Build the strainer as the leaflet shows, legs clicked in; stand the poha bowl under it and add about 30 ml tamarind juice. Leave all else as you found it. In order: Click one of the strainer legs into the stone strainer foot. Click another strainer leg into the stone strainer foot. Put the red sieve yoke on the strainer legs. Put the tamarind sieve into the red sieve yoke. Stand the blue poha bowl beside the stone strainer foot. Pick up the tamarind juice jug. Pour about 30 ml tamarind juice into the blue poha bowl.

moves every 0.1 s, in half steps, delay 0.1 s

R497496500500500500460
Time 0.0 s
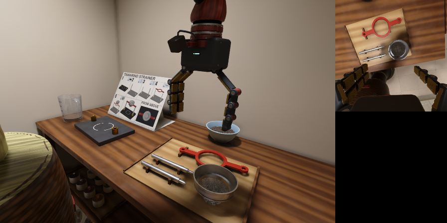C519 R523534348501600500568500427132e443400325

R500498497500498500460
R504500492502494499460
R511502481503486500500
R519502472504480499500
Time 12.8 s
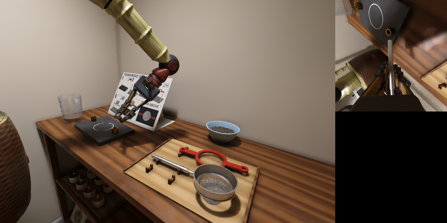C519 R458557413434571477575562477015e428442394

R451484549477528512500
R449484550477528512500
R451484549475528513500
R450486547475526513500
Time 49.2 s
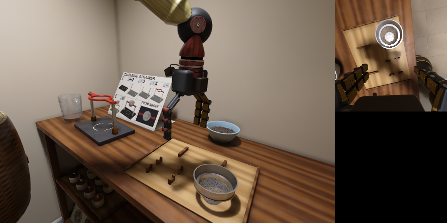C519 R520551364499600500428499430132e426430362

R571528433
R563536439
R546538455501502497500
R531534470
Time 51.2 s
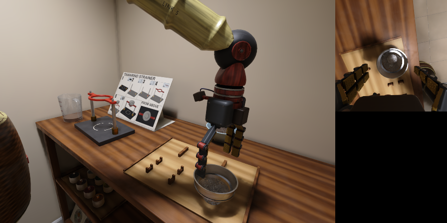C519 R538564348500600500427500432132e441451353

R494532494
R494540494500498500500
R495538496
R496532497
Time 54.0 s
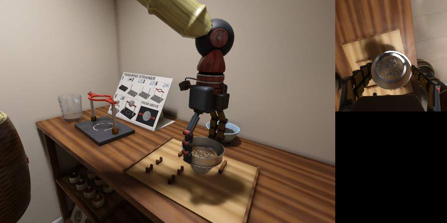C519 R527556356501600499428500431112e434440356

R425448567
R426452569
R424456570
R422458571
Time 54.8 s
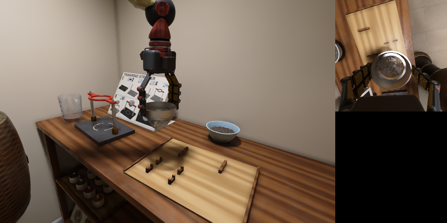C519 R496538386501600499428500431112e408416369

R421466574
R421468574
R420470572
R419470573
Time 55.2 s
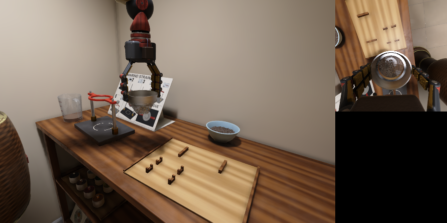C519 R479532402501600499428500431112e395408374

R419470573
R420472574500500504500
R420474574
R420478574
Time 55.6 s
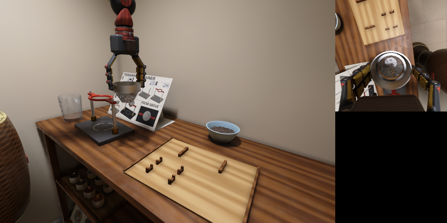C519 R463527418500600499428499431112e384404377

R418478575
R418480575
R418482575
R420490574
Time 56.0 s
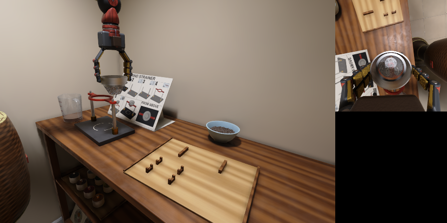C519 R446523434500600499428499431112e374401380

R421496573
R426508569
R432520563
R447530546
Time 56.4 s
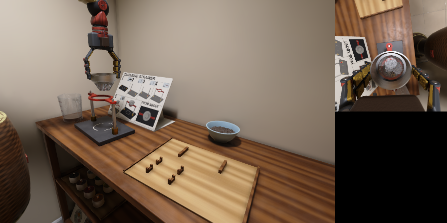C519 R430524449500600499428499431112e369400384

R464534530
R481528515
R493518504
R499506498
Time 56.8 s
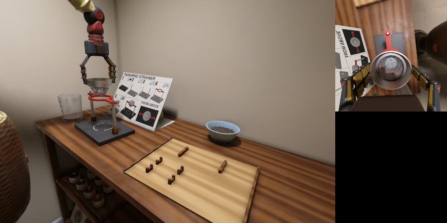C519 R423530456499600499428499431112e369402389

hold
hold
R501498497
hold
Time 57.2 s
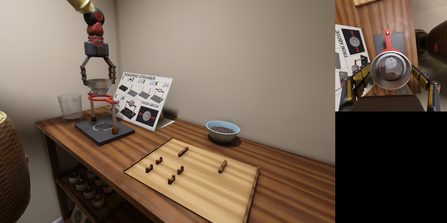C519 R423531456499600500428499431112e369402389

R503498496
R504498495
hold
hold
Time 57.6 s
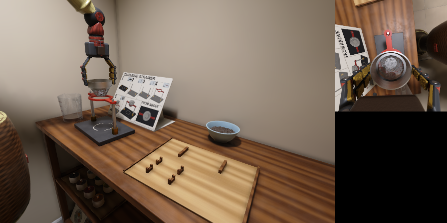C519 R423531456499600500428499431112e369402389

R500498496
hold
hold
R501504497
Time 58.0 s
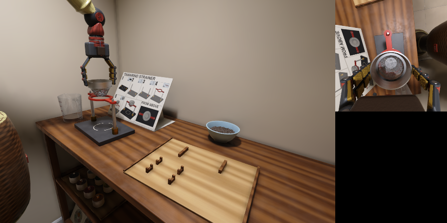C519 R423532455499600500428499431112e369402389

R498514496
R498528496
R498536496
R500538496
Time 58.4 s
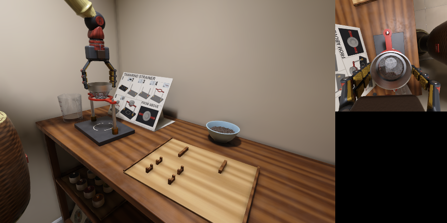C519 R423536455499600499428499431112e370404391

R501532497
R500524496
R500516496
R500508496
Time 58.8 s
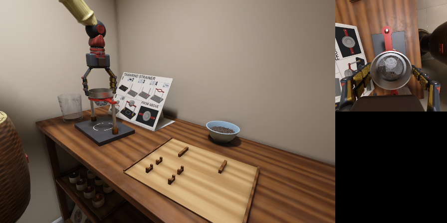C519 R423544455499600499428499431112e373406394

R499502498
hold
hold
R501496497
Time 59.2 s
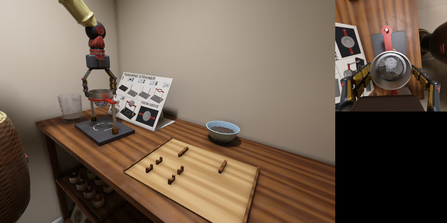C519 R423544455499600500428499431112e374407394

hold
hold
hold
R499498498500500500520
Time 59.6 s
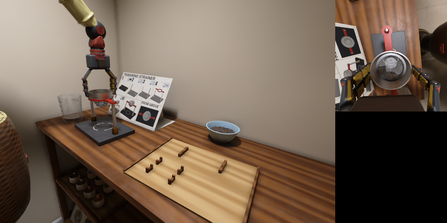C519 R423544455499600500428499431112e374407394

hold
hold
hold
hold
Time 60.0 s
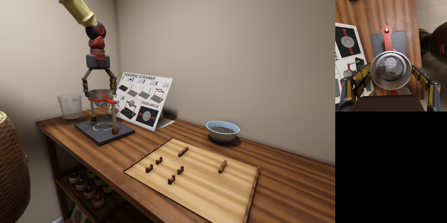C519 R423544455499600499428499431114e374407394

hold
hold
hold
hold
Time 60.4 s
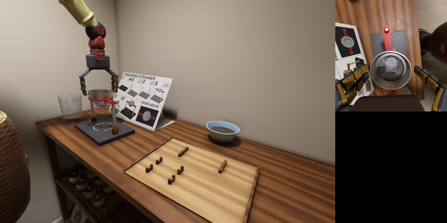C519 R423544455499600499428499431132e374407394

R501490497
R503484496502500499500
R511468494
R520454491501502497500
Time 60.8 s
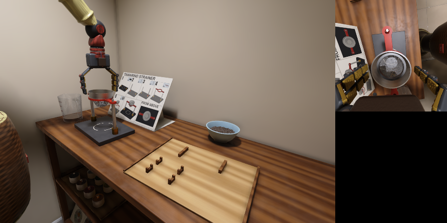C519 R424542455499600500428499431132e373406393

R543446486503504496500
R565448481505506493500
R584460476505506493500
R596476472505506493500
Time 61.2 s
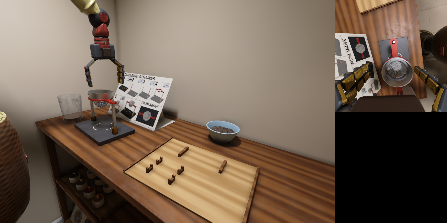C519 R434532452503600503426504433132e372403389

R604488470505506493500
R607494471506506490500
R606502469506506490500
R604504470505506488500
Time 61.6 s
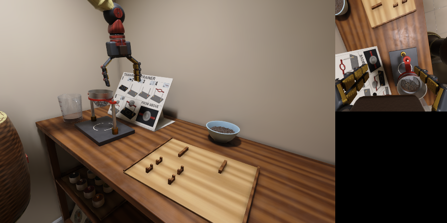C519 R457530446508599507423511437132e380405387

R604508470505506488500
R604510470506506490500
R604514470506506490500
R605516471505506488500
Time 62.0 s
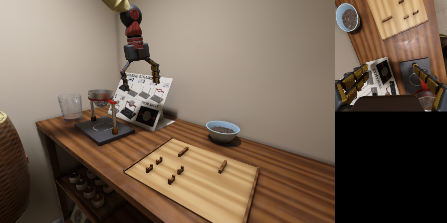C519 R479532440515598510421518441132e390409387

R603518472505506488500
R601520473505506488500
R599522473508506489500
R600524474508506489500
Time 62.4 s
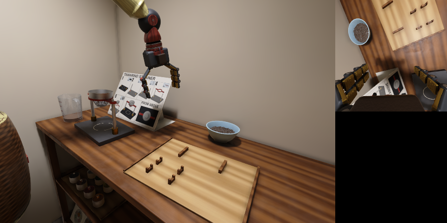C519 R502537434521597513420525445132e403416386

R600526474505506488500
R600530474505506488500
R597536478507506487500
R595540479507506487500
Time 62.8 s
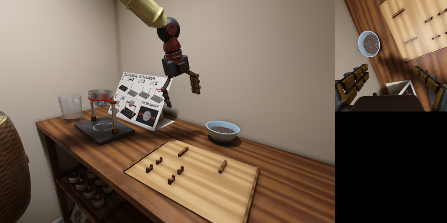C519 R524543428528595517420532450132e416426385

R587546481505506488500
R578554486506506490500
R562556492504506491500
R546550498504504491500
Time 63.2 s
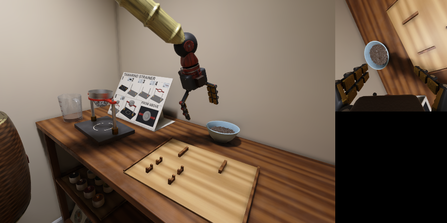C519 R543554424534592519420539455132e429440384

R526534502
R510520502
R499506503
R496500502
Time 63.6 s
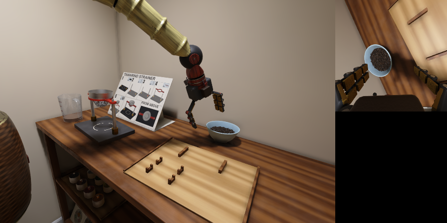C519 R549561425537591520420542457132e434448384

hold
hold
hold
hold
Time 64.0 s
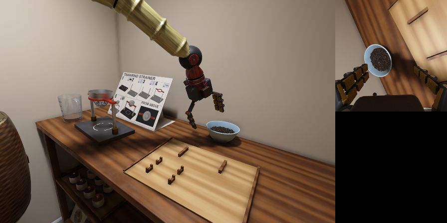C519 R549562425537591520420542457132e434448385

R494494501
R492494502
hold
hold
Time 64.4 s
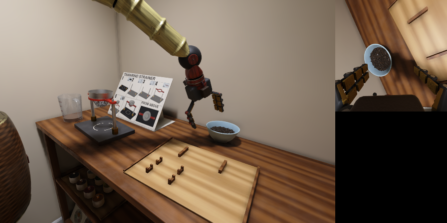C519 R548562425537591520420542457132e434448385

hold
R500498500500502500460
R502502499500502500460
R505510502500500500460
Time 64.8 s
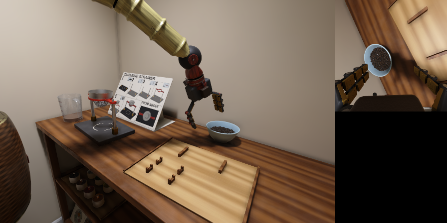C519 R549562425537591519420542457132e434448385

R508516502
R511518503502500499500
R511518503
R508520502502500499460
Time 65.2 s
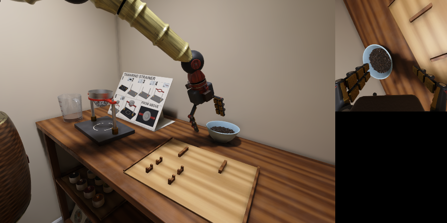C519 R551566426537591520420542457123e436452386

R506518503500500500460
R505520504500500500460
R507520505499500498460
R507522505499500498460
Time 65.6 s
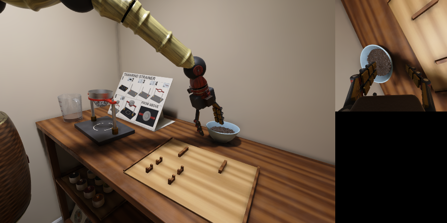C519 R553571427537591520420542457087e439457386

R506518506502500499460
R504512503502500499460
R503504501501500497462
hold
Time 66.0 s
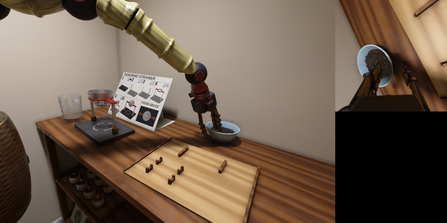C519 R555576428537591520420542457051e441462387

R496498500500500500500
hold
hold
R497494499500500500474
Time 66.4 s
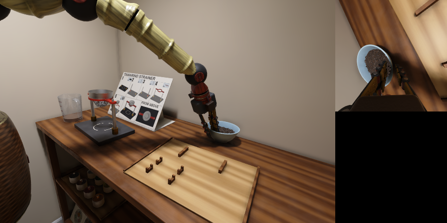C519 R555576428537591520420542457026e441462387

hold
hold
hold
hold
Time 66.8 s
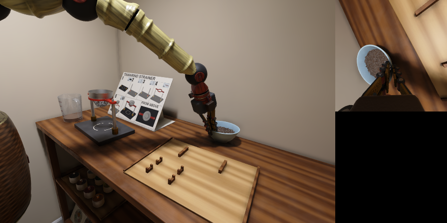C519 R555576428537591520420542457008e441462387

hold
hold
R497492499
R497486499
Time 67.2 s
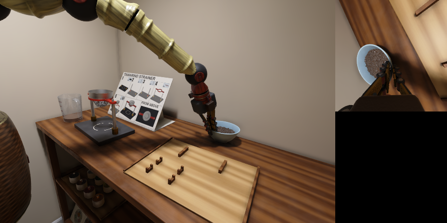C519 R555576428537591520420542457007e441462387

R496478497
R494470494501498497500
R491462491501492497500
R487458484503486496500
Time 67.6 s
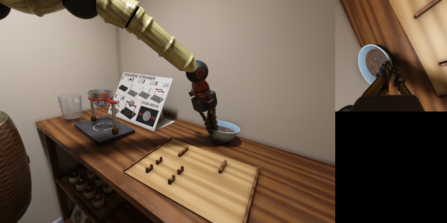C519 R555574427536591520420541456007e440461387

R481452476503480496500
R475456470503476496500
R468462469503470496500
R463470468503466496500
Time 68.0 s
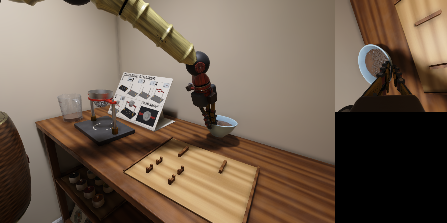C519 R551566422532591526429542444007e438454382

R457472471501464497500
R451472472501464497500
R447476476504464498500
R445478482504464498500
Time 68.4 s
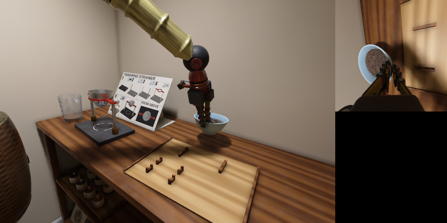C519 R542562416525591534447542427007e435447376

R443480487502462499500
R442482492502462499500
R440484498504464498500
R438488503504464498500
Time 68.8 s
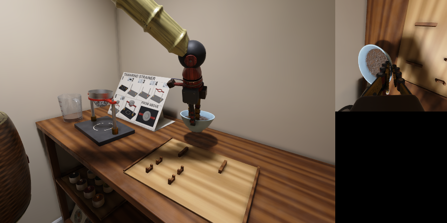C519 R530559414514591540469542415007e431442372

R438488508504462500500
R440490511504462500500
R441494513504464500500
R440496516503464501500
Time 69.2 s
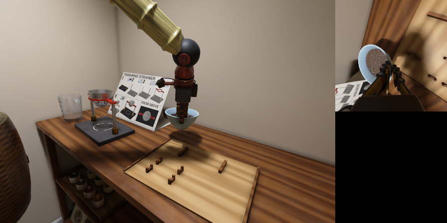C519 R518558416503590543494543410007e428439371

R441494522503462501500
R443494526504462500500
R444496527504464500500
R446498526504464500500
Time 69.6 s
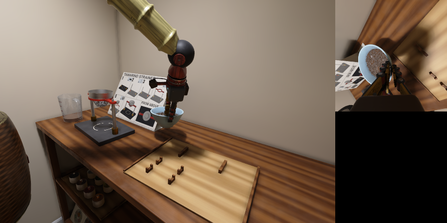C519 R506559421491590542519543412008e426438374

R448498530505462502500
R450500533504464503500
R453500534504464503500
R453500536504464503500
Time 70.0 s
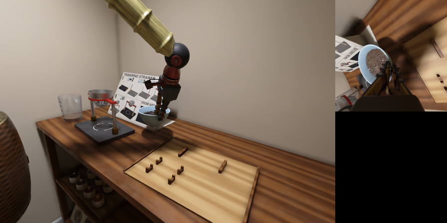C519 R496560427479590538542544420008e426439378

R456500537505464502500
R458500540504464500500
R459500542503464501500
R462500543504464503500
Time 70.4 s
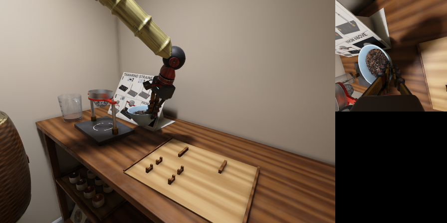C519 R487562436469590531562544435008e425441385

R464502544505464504500
R467504545504464503500
R471502547503464501500
R472502549504464503500
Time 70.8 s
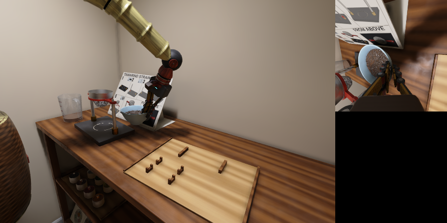C519 R480564446461590522578545455008e426445393

R474502550505464504500
R478504548505466504500
R482502548504468503500
R482502543501470502500
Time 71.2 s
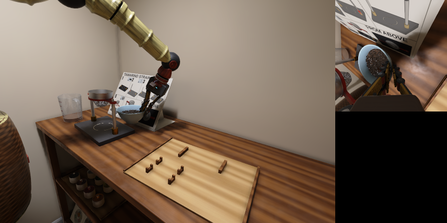C519 R475566457456589511586546478007e426451403

R487498536501474502500
R490498528502480504500
R493496517502488504500
R494496510502494504500
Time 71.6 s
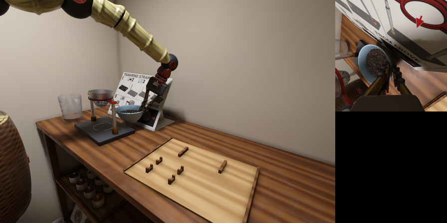C519 R473567464454589503589546494007e426457411

hold
hold
R497492499499498503500
hold
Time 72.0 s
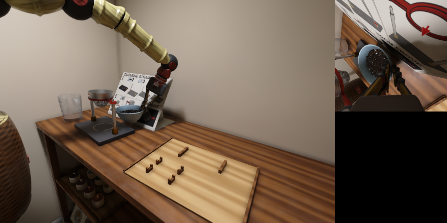C519 R473568465454589503589546496007e426458412

hold
hold
hold
hold
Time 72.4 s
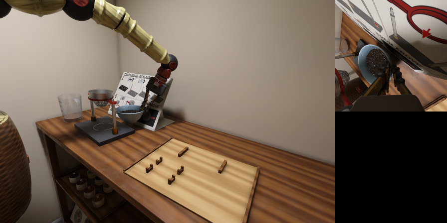C519 R473568465454589502589546496007e426458412

hold
hold
R490492498
R483492498
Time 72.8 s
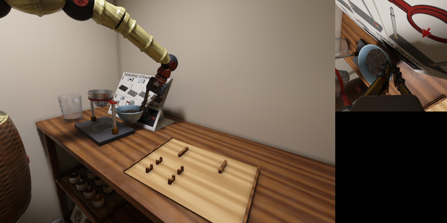C519 R473568465454589502589546496007e426458412

R472492494
R460494492500500504500
R447494490
R439494487
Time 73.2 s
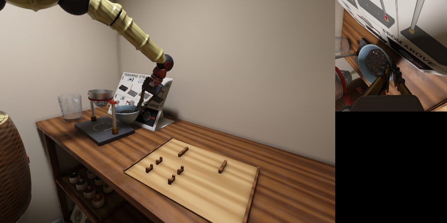C519 R467568464454589502589546496007e423454411

R438494485
R439494483500500504500
R442494481
R448494478
